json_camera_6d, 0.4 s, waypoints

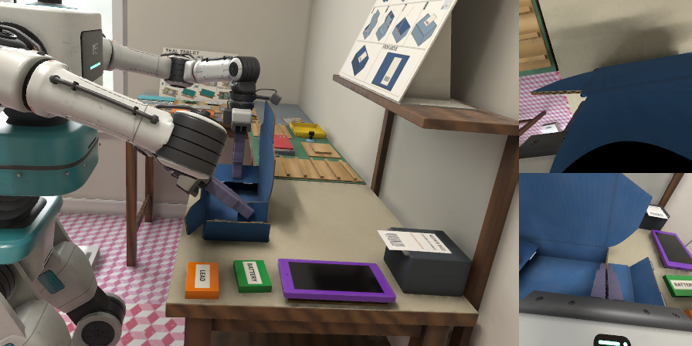R -29 83 956, 76 60 26, 6 32 -94, 2. L -60 -10 1141, -9 94 33, 7 33 -94, 54. Base. Camera 424, 9 -94 -32
{"right": {"position": [-0.029, 0.083, 0.956], "rotation": [0.646, -0.734, -0.209, 0.063, 0.325, -0.944], "gripper": 0.002}, "left": {"position": [-0.060, -0.010, 1.141], "rotation": [0.994, 0.063, 0.095, 0.069, 0.332, -0.941], "gripper": 0.054}, "base": [0.000, 0.000, 0.000]}

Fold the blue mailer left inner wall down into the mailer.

{"right": {"position": [-0.029, 0.084, 0.958], "rotation": [0.654, -0.729, -0.202, 0.072, 0.325, -0.943], "gripper": 0.005}, "left": {"position": [-0.063, 0.015, 1.156], "rotation": [0.994, 0.066, 0.086, 0.059, 0.328, -0.943], "gripper": 0.028}, "base": [0.000, 0.000, 0.001]}
